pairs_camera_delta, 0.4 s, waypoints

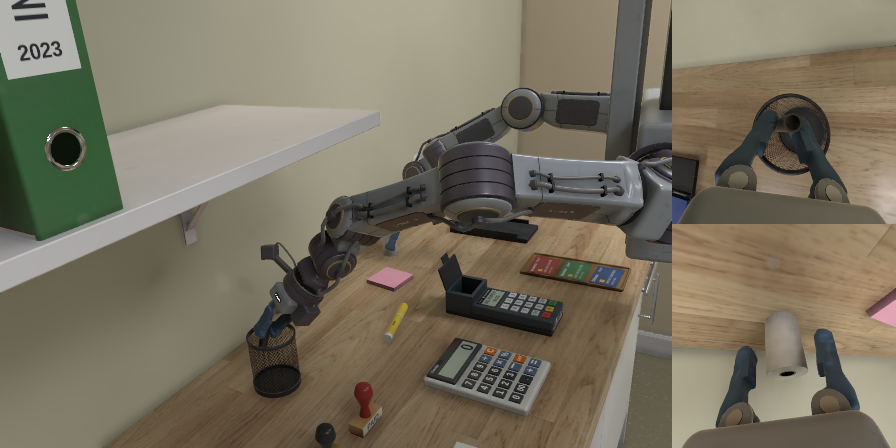R 134 37 1425, -35 87 35, -3 37 -93, 60. L -111 172 948, -59 70 40, 64 11 76, 14. Base. Camera 603, -8 -93 -36

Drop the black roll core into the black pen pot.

R: position x=+0 y=+1 z=+1 rotation rx=+0.0 ry=+0.0 rz=+0.1 grip=-30 | L: position x=+0 y=+1 z=+2 grip=+12 | base forward=+0 left=+0 turn_left=+0.0
